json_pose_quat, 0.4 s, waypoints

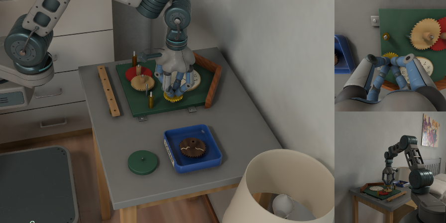R 580 -239 47, 0 0 -100, 68 73 0, 10, tips 0 -14 158, 15 0 157, 0 15 158, -15 0 157. Base. Camera 256 -1266 937, 21 71 -67, 97 -25 4
{"arm": {"position": [0.580, -0.239, 0.047], "rotation": [0.000, 0.365, 0.931, 0.001], "gripper": 0.010, "thumb": [0.000, -0.014, 0.158], "index": [0.015, 0.000, 0.157], "middle": [0.000, 0.015, 0.158], "ring": [-0.015, 0.000, 0.157]}, "base": [0.000, 0.000, 0.000]}

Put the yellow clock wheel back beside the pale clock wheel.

{"arm": {"position": [0.580, -0.238, 0.069], "gripper": 0.000, "thumb": [0.000, -0.004, 0.153], "index": [0.000, 0.000, 0.149], "middle": [0.000, -0.003, 0.149], "ring": [-0.001, 0.000, 0.150]}}
